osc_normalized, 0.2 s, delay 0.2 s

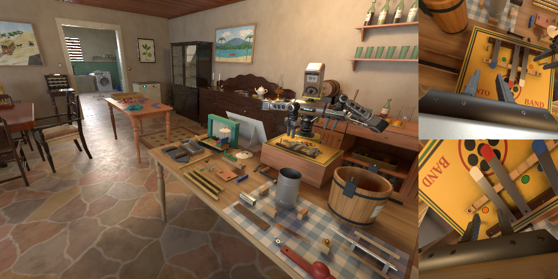R 477 -29 234, -7 6 -100, 64 77 0, 37. L 420 187 320, 53 -11 -84, -21 -98 0, 35. Base. Camera 1873 211 729, -76 -52 -39, -57 82 2

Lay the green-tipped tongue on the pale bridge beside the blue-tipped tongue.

[-0.027, -0.057, 0.033, 0.041, 0.027, -0.227, 0.33, 0.000, 0.000, 0.000, 0.000, 0.000, 0.000, 0.36, 0.000, 0.000, 0.000]
